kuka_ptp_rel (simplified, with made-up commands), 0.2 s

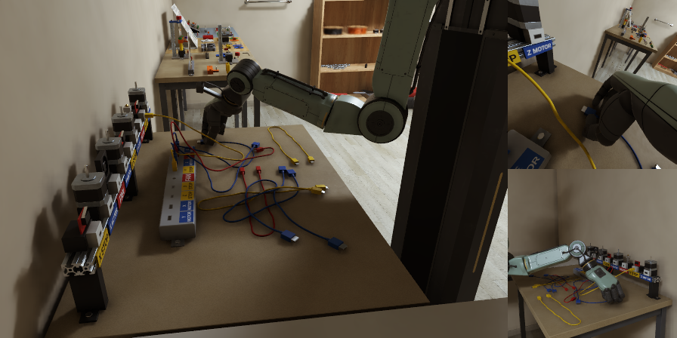R joints 44 -1 108 -20 -71 61, 418 -392 3, 33 -5 -94, -15 -99 0, 12, tips 22 34 128, 23 78 131, 8 52 90, -14 48 80. Torso joints 642. Base. Camera 678 674 434, -32 -84 -43, -93 36 -1

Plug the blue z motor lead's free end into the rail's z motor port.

PTP_REL {A1 0.36, A2 -0.20, A3 0.01, A4 0.19, A5 0.31, A6 -0.27}
